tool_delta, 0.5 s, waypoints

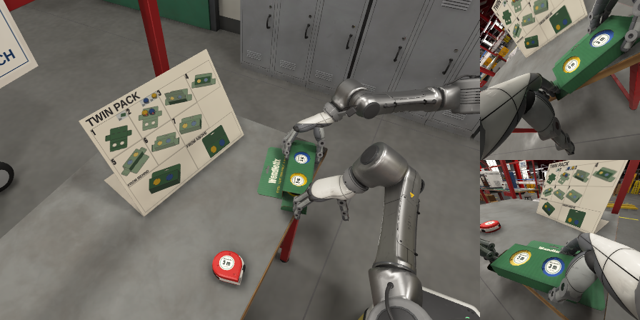R 192 749 662, -13 82 -56, -98 0 22, 72, tips 12 8 134, 24 96 136, 6 95 135, -11 95 131. L 220 754 472, 7 99 -13, 97 -10 -22, 104, tips 9 10 133, 25 -112 135, 7 -113 135, -12 -113 131. Base. Camera 1618, 0 75 66, 100 0 0

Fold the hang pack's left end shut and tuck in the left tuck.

R500501502500499500486t500534495i499480499m500487499r501494500 L496501499507513502500t500500500i500500500m503500500r500500500 B500500500
